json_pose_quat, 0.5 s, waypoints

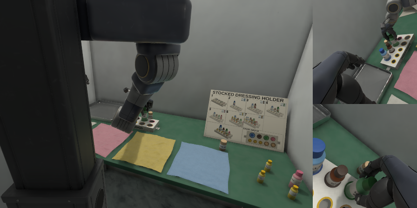R 611 -145 91, 0 0 -100, 94 -34 0, 30, tips 15 22 124, 24 67 125, 6 67 125, -10 43 56, -22 42 51. L 522 238 287, 15 -21 -97, -56 79 -26, 96, tips 15 12 123, 21 -106 124, 4 -106 125, -13 -107 122, -28 -104 102. Base. Camera -396 -202 541, 93 -2 -36, -1 -100 3
{"right": {"position": [0.611, -0.145, 0.091], "rotation": [0.000, 0.820, 0.573, -0.001], "gripper": 0.030, "thumb": [0.015, 0.022, 0.124], "index": [0.024, 0.067, 0.125], "middle": [0.006, 0.067, 0.125], "ring": [-0.010, 0.043, 0.056], "little": [-0.022, 0.042, 0.051]}, "left": {"position": [0.522, 0.238, 0.287], "rotation": [0.038, -0.299, 0.945, -0.125], "gripper": 0.096, "thumb": [0.015, 0.012, 0.123], "index": [0.021, -0.106, 0.124], "middle": [0.004, -0.106, 0.125], "ring": [-0.013, -0.107, 0.122], "little": [-0.028, -0.104, 0.102]}, "base": [0.000, 0.000, 0.000]}

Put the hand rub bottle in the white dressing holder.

{"right": {"position": [0.611, -0.145, 0.077], "rotation": [0.000, 0.821, 0.572, 0.000], "gripper": 0.016, "thumb": [0.016, 0.039, 0.120], "index": [0.023, 0.060, 0.123], "middle": [0.006, 0.059, 0.122], "ring": [-0.010, 0.042, 0.056], "little": [-0.021, 0.041, 0.051]}}
